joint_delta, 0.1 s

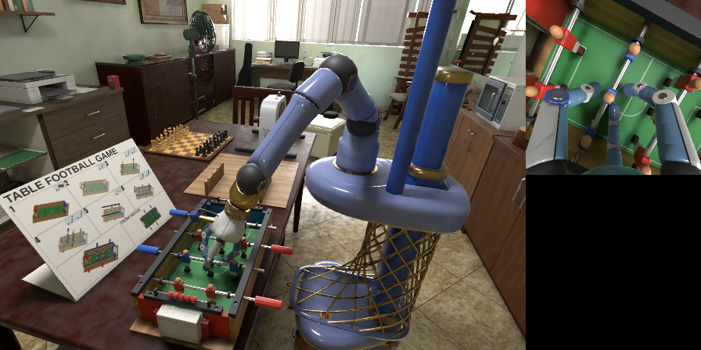R joints -72 52 -17 90 0 18 154, 403 509 68, 36 23 -91, 5 -97 -22, 35, tips 0 -29 146, 21 12 145, -19 13 145. Torso joints 537. Base. Camera 128 1042 620, 23 -86 -45, -96 -27 3

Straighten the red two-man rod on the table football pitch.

R499488498502500509497504t500501501i502502502m496501502 B500500500
